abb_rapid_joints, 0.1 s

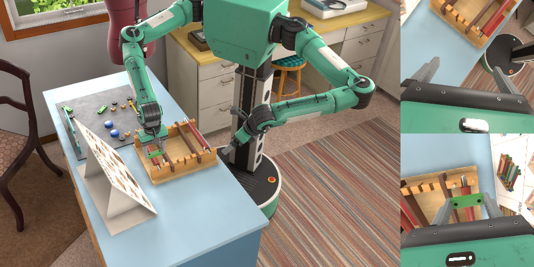R joints 88 11 -110 65 97 -71 -6, 698 -40 144, -1 0 -100, 85 -52 -1, 63. L joints 76 61 -83 104 108 -67 -55, 562 246 236, -2 -53 -85, -100 4 1, 110. Torso joints 780. Base. Camera 1602 760 1267, -64 -41 -65, -54 84 0
T_ROB_R: MoveAbsJ [88.3,11.2,-109.6,64.8,97.4,-71.5,-6.1], vmax, fine, tool0;
T_ROB_R: g_MoveTo 62.7;
T_ROB_L: MoveAbsJ [75.6,60.8,-82.5,103.7,107.8,-67.1,-55.5], vmax, fine, tool0;
T_ROB_L: g_MoveTo 110.0;
Set_torso [780.3];
Set_base [0.0,0.0,0.0];

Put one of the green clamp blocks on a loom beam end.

T_ROB_R: MoveAbsJ [87.0,8.4,-108.9,61.1,97.1,-71.4,-6.1], vmax, fine, tool0;
T_ROB_R: g_MoveTo 52.8;
T_ROB_L: MoveAbsJ [75.7,60.7,-82.5,103.8,107.8,-67.1,-55.3], vmax, fine, tool0;
